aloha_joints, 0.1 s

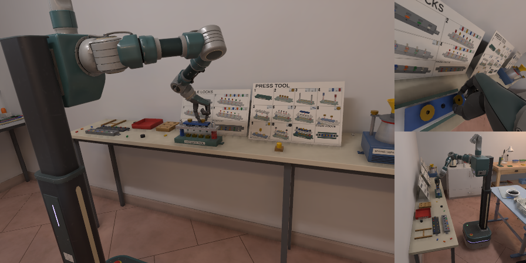R joints 96 50 -124 109 -134 76 -60, 539 -253 130, 0 -1 -100, 70 -72 1, 11, tips 15 28 125, 15 64 126, 6 43 74, -10 40 66, -21 39 60. Torso joints 770. Base. Camera -549 -750 457, 85 42 -31, 42 -91 -8
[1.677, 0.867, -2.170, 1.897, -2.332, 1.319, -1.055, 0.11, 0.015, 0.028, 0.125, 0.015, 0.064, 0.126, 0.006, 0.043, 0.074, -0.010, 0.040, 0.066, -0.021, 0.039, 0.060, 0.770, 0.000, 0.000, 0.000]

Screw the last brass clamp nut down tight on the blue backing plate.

[1.670, 0.856, -2.161, 1.885, -2.312, 1.346, -1.022, 0.00, 0.016, 0.035, 0.123, 0.017, 0.056, 0.124, 0.006, 0.043, 0.073, -0.010, 0.040, 0.065, -0.021, 0.039, 0.059, 0.770, 0.000, 0.000, 0.000]
